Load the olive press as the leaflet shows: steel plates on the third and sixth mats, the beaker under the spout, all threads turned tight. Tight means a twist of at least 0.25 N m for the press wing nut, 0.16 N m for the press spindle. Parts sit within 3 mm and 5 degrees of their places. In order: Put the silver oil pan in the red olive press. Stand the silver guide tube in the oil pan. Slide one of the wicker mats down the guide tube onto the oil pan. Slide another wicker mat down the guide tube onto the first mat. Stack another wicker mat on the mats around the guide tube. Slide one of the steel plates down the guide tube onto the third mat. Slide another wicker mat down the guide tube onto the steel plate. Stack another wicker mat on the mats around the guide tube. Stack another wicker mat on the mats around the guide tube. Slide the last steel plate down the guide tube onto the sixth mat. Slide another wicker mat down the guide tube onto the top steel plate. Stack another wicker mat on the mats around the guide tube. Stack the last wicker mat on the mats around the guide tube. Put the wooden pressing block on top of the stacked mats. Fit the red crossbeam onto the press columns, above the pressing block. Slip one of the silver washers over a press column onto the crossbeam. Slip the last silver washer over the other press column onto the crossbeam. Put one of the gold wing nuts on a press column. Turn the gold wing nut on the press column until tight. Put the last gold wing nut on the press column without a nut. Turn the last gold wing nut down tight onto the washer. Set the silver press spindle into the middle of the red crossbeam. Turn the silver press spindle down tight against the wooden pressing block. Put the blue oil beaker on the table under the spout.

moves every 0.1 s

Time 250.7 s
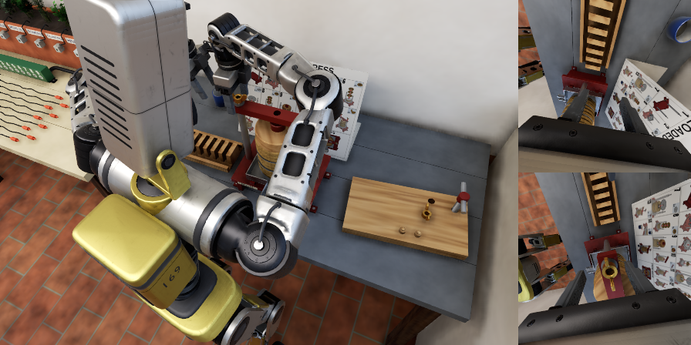C554 R473666434500600500541500591070e522617380 L447683469531594486542499591056e370653444

R510499481
R506500480
R498500478
R489500480
R482500485
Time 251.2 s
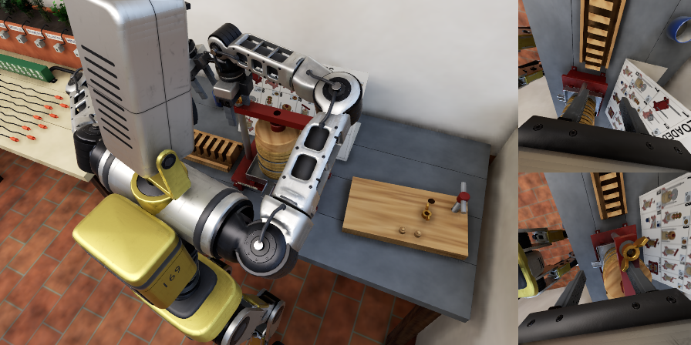C554 R475666424500600501541499591070e529615376 L447683469531594486542499591056e370653444

R477500493
R476500502
R479500511
R484500518
R494501523
